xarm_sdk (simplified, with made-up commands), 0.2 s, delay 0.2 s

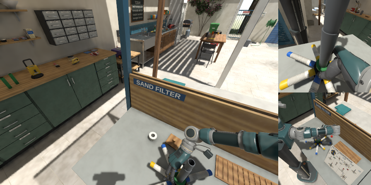R 279 -232 116, -48 -5 -88, -12 99 1, 62, tips 15 8 124, 24 85 125, 6 86 125, -10 40 65, -22 40 58. Base. Camera 140 -17 768, 78 -11 -61, -14 -99 0
arm.set_servo_cartesian([279.1, -231.9, 116.4, 179.5, -28.7, -172.6])
arm.set_gripper_position(550)
arm.move_thumb(14.7, 8.3, 124.3)
arm.move_index(23.6, 85.2, 125.5)
arm.move_middle(5.8, 85.7, 125.2)
arm.move_ring(-9.6, 40.2, 64.7)
arm.move_little(-21.7, 39.8, 58.2)
base.move(0.0, 0.0, 0.0)

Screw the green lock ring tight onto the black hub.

arm.set_servo_cartesian([277.9, -232.8, 116.0, 179.5, -28.8, -172.3])
arm.set_gripper_position(548)
arm.move_thumb(14.7, 7.9, 124.3)
arm.move_index(23.7, 85.6, 125.7)
arm.move_middle(5.8, 85.7, 125.3)
arm.move_ring(-9.7, 40.1, 65.2)
arm.move_little(-21.5, 39.7, 58.7)
base.move(-0.1, -0.1, 0.0)
